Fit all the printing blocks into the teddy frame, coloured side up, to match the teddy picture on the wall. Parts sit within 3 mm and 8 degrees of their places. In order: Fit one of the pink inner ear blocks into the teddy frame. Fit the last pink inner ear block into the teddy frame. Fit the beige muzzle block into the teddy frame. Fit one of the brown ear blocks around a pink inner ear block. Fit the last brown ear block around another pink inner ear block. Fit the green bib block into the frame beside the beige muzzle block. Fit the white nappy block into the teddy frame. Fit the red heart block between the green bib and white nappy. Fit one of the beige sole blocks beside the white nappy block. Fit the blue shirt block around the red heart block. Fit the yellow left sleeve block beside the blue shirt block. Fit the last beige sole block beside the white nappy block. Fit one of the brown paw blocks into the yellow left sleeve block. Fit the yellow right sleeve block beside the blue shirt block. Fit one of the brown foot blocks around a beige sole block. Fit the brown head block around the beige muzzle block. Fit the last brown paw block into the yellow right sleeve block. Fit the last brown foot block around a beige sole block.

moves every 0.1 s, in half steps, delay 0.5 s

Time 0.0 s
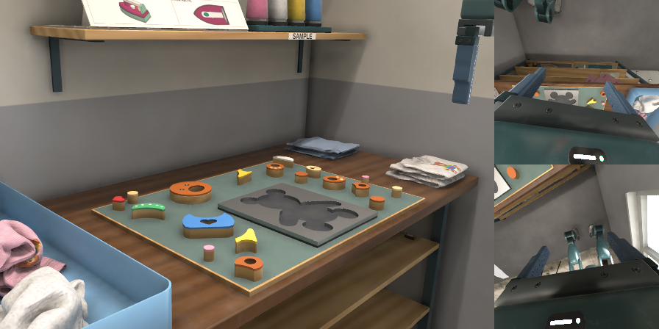C517 R644521496500600500582500558110e715478517 L579520417499600500418500442110e602477346

hold
B502501501
B506505502
B512510504
B519515507
B525519509
B531523511
B535527513
B539531514
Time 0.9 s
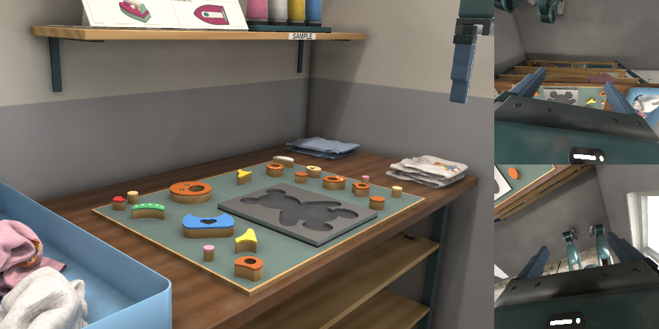C517 R642520496500600500581500558110e714478517 L577520417499600500418499442110e601477346

B542534515
B546536516
B548537518
B548538518
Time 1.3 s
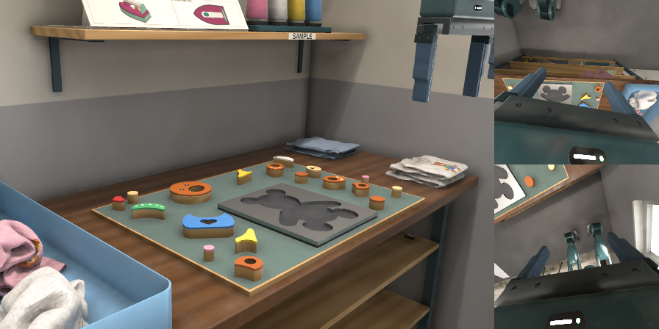C517 R626520498500600500580500561110e699478521 L563520417499600500420499440110e591477347

B549538518
B549539518
B548538517
B545535516
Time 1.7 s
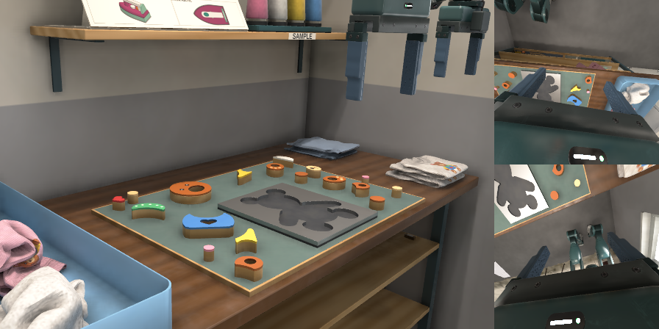C517 R599521501500600500577500564110e672478527 L540520417499600500423500436110e572477348

B542533515
B539531515
B534527513
B530523511
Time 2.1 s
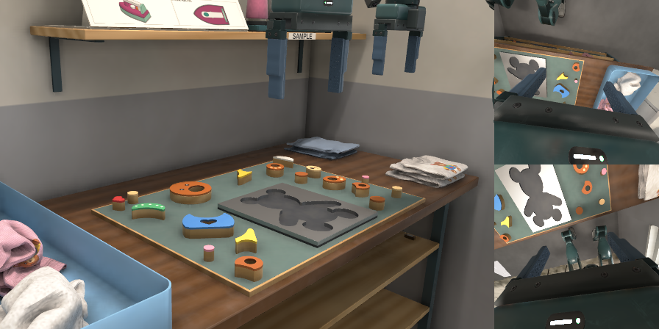C517 R565521503500600500573500569110e632478534 L511520415499600500427500432110e544477349

B525519509
B519514507
B513510504
B506505502
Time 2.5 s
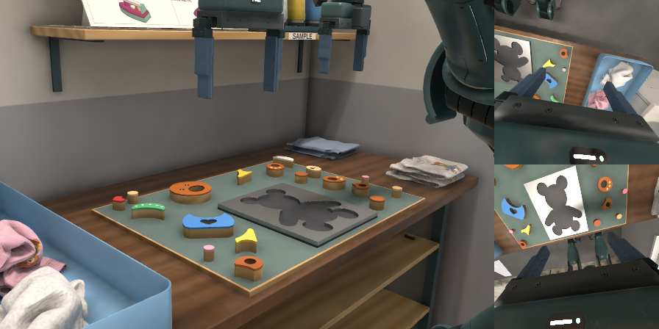C517 R543521503500600500570500572110e612478536 L493521413499600500430500429110e531477348

hold
hold
hold
hold
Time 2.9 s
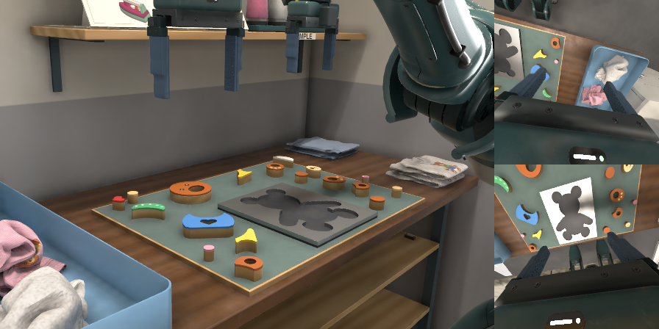C517 R529521502500600500568500573110e595478537 L481521411499600500432500427110e519477347

hold
hold
hold
L498502501
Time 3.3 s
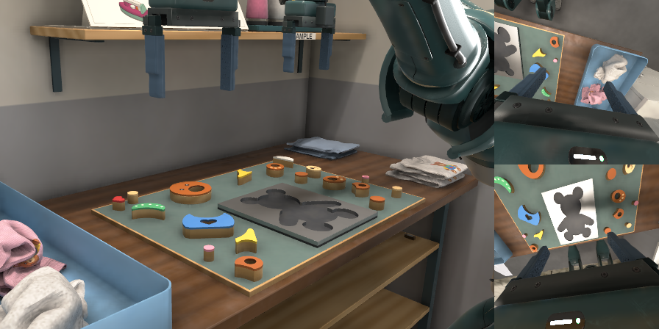C517 R528520502500600500568500573110e593478537 L480520411499600500432500427110e517477347

L494506500501502502500
L488512501504502505500
L482518503505504509500e500508494
L476524503505506511500e502508493
L472530504506510513500e502512491
L466536506508512514500e497520490
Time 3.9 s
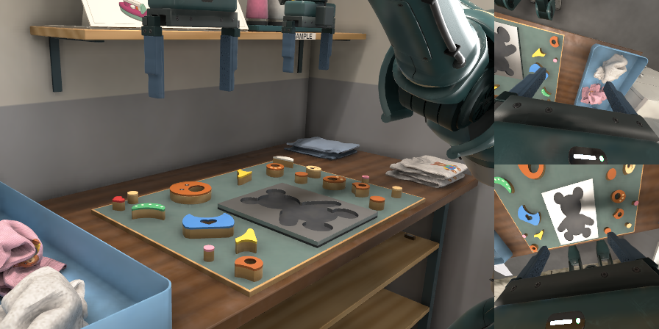C517 R528521502500600500568500573110e593478537 L480521411499600500432499427110e517477347

L462540507509514518500e497522490
L460544512508518521500e497524488
L461546516509520522500e495526489
L460548520509524524500
